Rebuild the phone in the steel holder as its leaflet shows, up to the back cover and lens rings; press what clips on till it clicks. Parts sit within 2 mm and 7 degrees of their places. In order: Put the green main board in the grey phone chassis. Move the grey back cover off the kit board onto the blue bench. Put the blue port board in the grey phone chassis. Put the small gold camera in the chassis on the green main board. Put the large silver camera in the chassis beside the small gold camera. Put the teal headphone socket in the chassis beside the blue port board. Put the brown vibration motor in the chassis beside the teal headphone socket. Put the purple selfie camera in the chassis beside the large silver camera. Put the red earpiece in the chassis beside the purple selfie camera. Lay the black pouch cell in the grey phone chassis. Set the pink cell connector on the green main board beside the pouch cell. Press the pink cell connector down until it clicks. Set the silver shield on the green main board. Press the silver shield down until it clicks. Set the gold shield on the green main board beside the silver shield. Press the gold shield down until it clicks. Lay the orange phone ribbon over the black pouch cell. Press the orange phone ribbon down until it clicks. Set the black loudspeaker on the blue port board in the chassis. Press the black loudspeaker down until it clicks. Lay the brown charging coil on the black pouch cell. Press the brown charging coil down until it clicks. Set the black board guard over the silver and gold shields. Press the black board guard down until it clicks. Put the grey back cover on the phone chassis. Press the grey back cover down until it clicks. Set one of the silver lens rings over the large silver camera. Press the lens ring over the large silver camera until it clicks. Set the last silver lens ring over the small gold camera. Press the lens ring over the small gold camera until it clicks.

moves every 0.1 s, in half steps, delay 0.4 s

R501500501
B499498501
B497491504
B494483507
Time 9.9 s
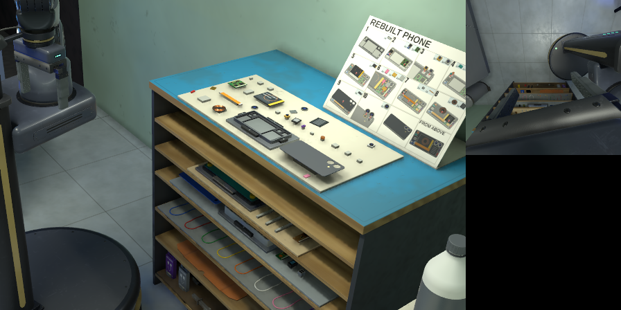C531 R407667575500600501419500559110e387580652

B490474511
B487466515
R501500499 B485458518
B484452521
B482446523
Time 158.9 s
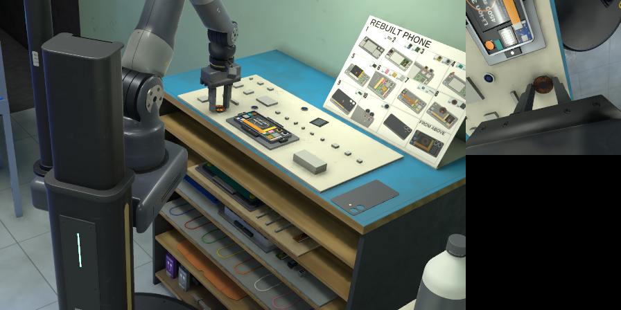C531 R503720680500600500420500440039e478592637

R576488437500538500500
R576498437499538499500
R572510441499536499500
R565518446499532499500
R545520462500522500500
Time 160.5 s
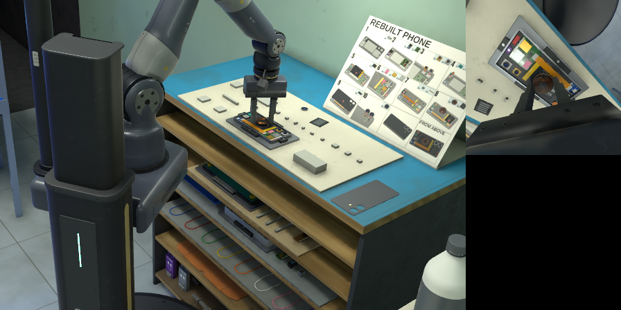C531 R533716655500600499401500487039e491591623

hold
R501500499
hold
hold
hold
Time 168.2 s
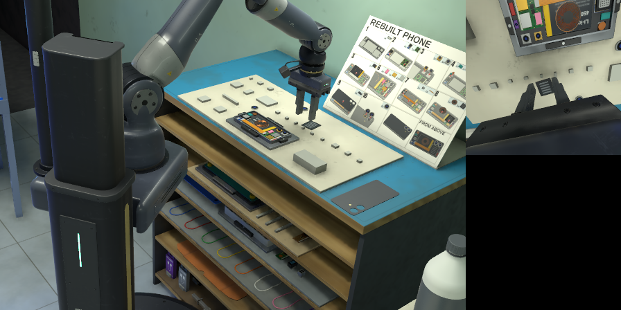C531 R561712657500600500432500573036e505600624

R527504524
R545514540500496500500
R553524545499494501511
R541524535499494501500
R522516520
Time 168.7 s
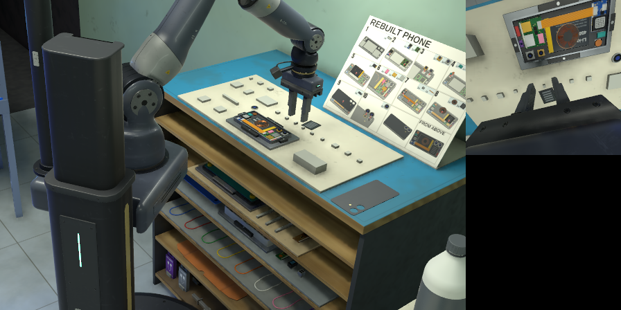C531 R558712655500600500432500574036e503598623

R507508507
R503502503
hold
hold
hold
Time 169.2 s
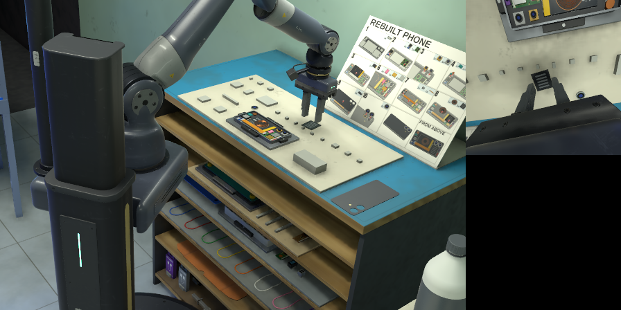C531 R568717664499600499430500571036e511607629

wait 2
R498508496
R497516494
R498520493500498500500
R498516496
R498512496
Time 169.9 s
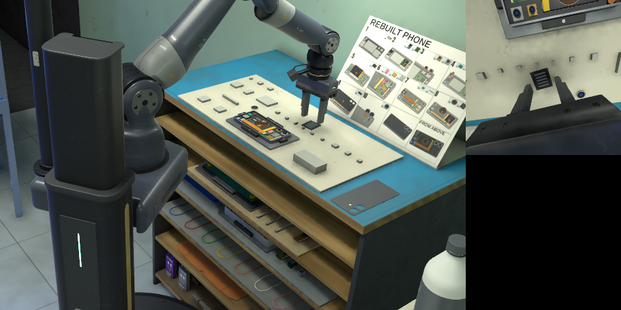C531 R569717664499600499430500571047e511608630

R499506499
R499502499
R499502499500500500489
hold
hold
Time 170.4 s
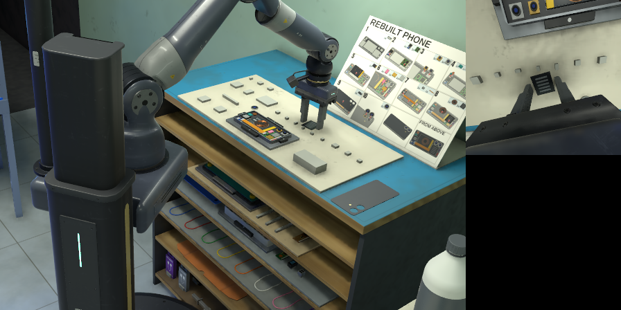C531 R569721663499600499429500571047e513610630

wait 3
R499498499
R499490499500500500494
R496476496
R488466492500502500500
R471462479500504500500
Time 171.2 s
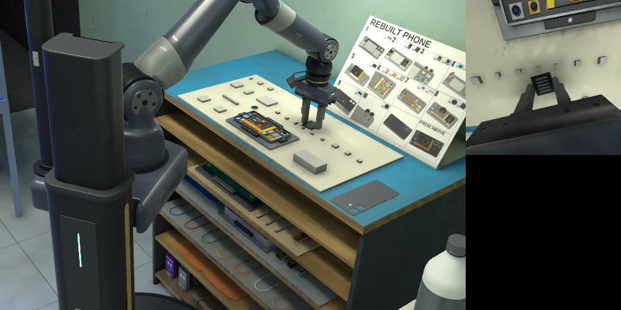C531 R569721663499600499429500570038e513610630

R453466463500506500500
R438476449500508500500
R429486444500508500500
R428494443500508500500
R428502443500510500500
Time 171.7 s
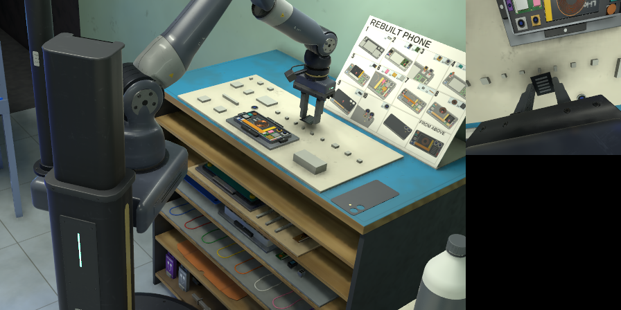C531 R566715661499600499430500571038e509605627

R434512448500510500500
R442518456499506501500
R462516471499504501500
R481512485
R494508495
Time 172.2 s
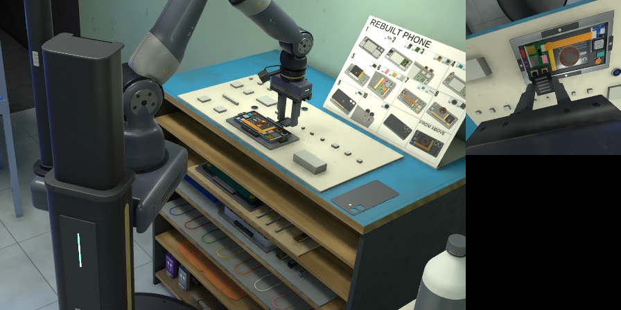C531 R547712647500600500436500577038e497592618

hold
R499500499
R499500499
hold
hold
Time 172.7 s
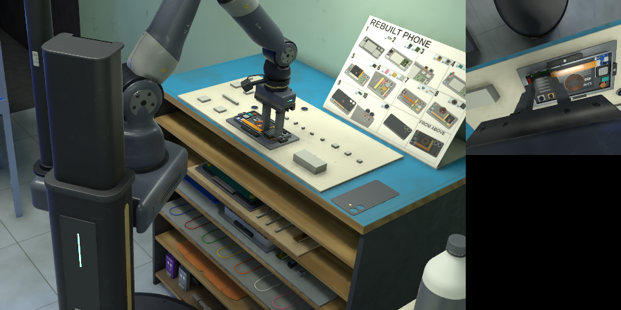C531 R539716640499600499439500579038e494590616

R500502500501502501500
hold
R499502499
R499500499500500500510
R500500500500500500505
hold
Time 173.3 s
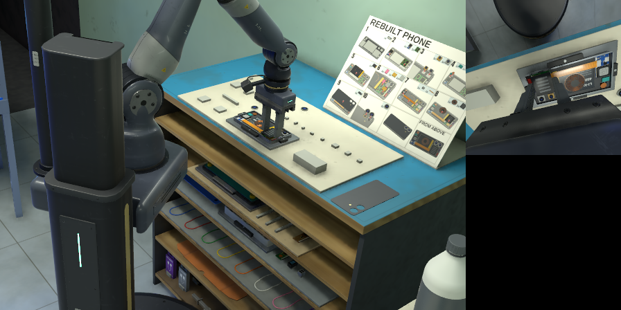C531 R539716640499600500439500579038e494590616

hold
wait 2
R499496499
R500492497500500500473
hold
R500498500
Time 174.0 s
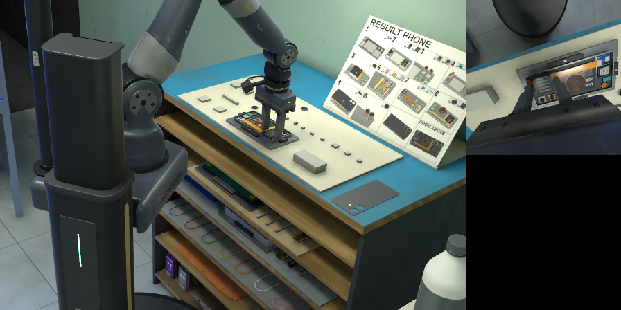C531 R539717640499600500440499580043e495590616

hold
hold
hold
hold
hold
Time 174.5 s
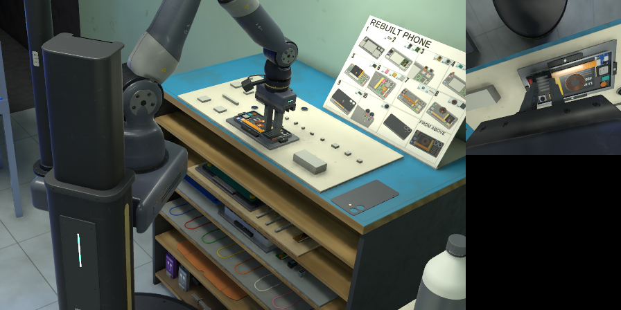C531 R539716640498600500440499580020e494590616

R499504499
R499506499
R500508500
R500508500
R500512500
R500516500
R500518500
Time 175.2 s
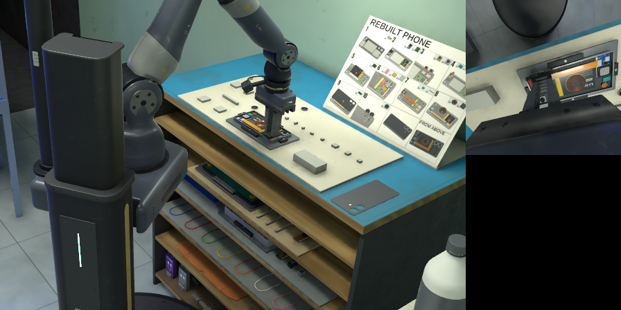C531 R539717640498600500440499580016e494590616

R500520500
R500520500
hold
hold
R500514500
R500506500500500500540
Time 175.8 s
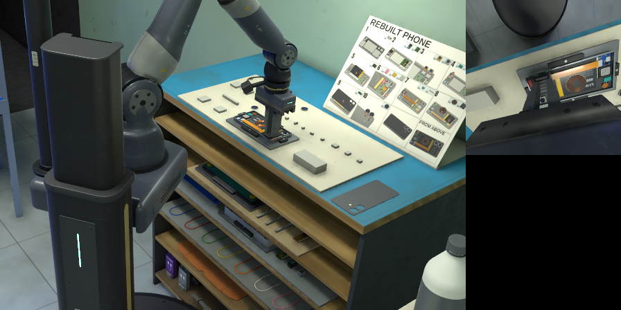C531 R539717640499600500439499580016e495591616

R501492499500500500540
R507476493500500500540
R523468475500500500540
R537470456500500500540
R551482441500502500540
R562492432500502500534
R564498429
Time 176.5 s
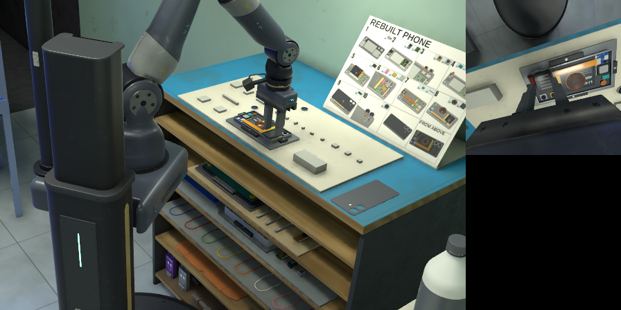C531 R540714638499600500439499580038e493590615

R563500427
R563500427
R563500427499500499500
R563500427
R561502429
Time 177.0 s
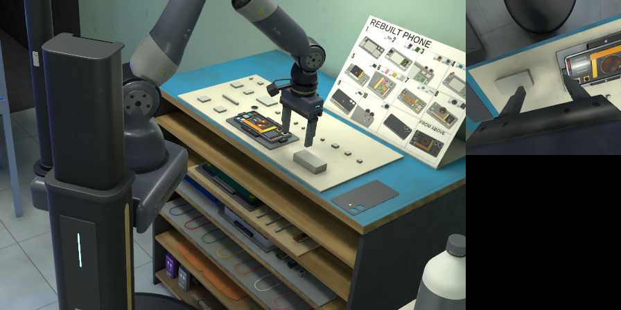C531 R555711622498600500440499580083e498591607

R563506430
R563510430
R563518427
R563524427
R556526435
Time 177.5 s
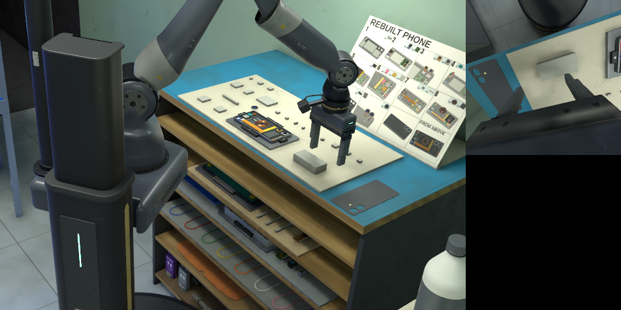C531 R572711602498600500440499580086e508596599

R551526444
R533518463
R516510482
R505504494
hold
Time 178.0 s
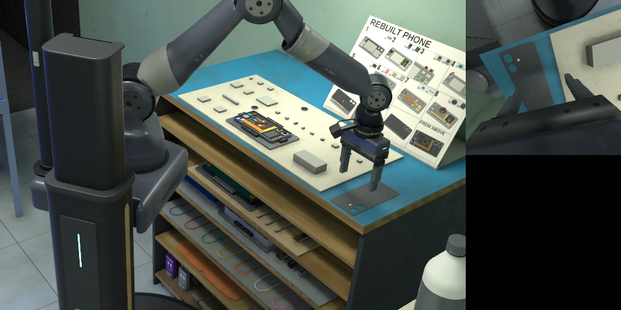C531 R589717583498600500440499580086e520607589

hold
hold
hold
hold
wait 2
R496506499
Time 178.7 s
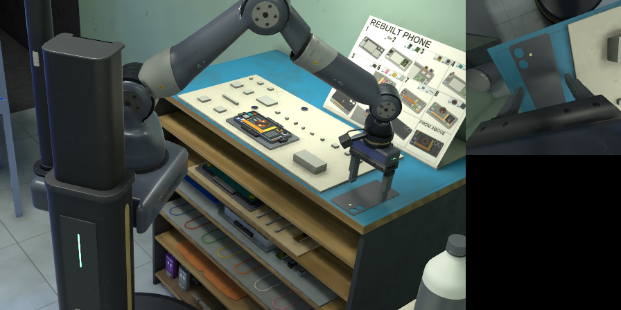C531 R593719579499600500440499580086e524612587

R496514496
R497518494
R498516496
R497510497
R497504500
R499502501
hold
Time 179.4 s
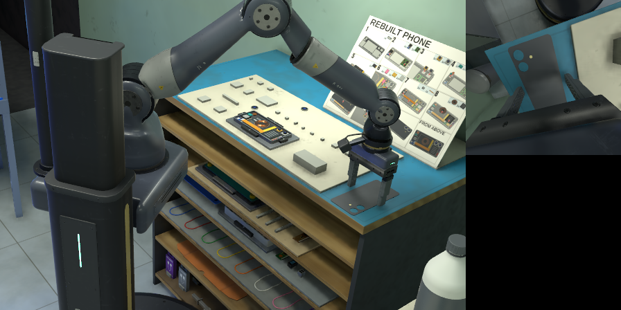C531 R592722578499600500440499580086e525613586

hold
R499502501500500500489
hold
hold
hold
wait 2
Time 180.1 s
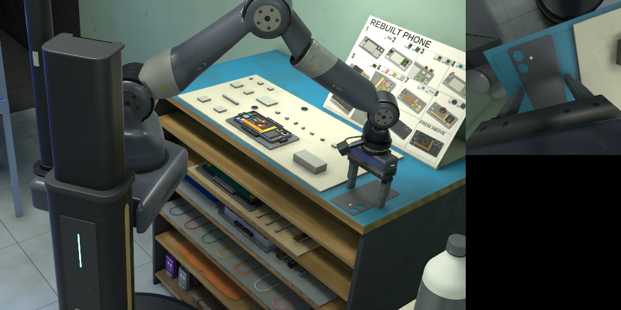C531 R592723578499600500440500580081e526614586

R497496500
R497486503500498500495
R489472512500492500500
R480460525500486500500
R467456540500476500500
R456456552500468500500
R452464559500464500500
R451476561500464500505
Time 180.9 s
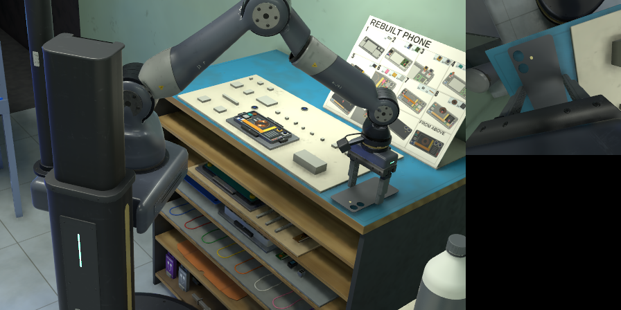C531 R591721579499600500438500579077e524612587

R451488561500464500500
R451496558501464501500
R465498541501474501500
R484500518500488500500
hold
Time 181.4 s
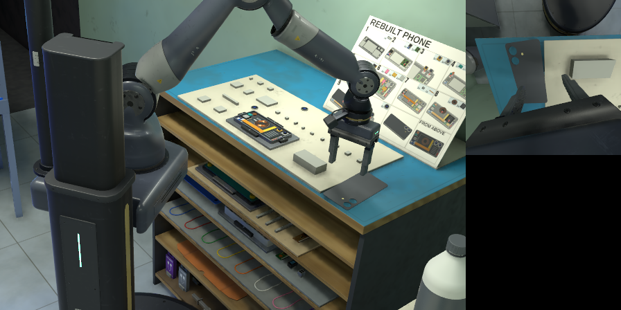C531 R581711593500600499418500558072e514600594

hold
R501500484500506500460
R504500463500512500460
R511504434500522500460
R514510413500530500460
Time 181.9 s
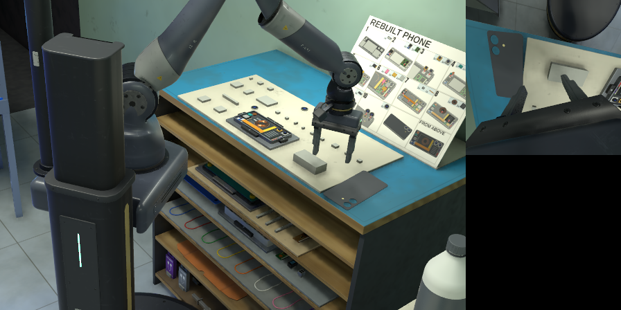C531 R573711601500600499409500541073e509597598

R515522403500532500460
R515530403499532501460
R512534412499530501500
R510534426500526500500
R508524456499516499500
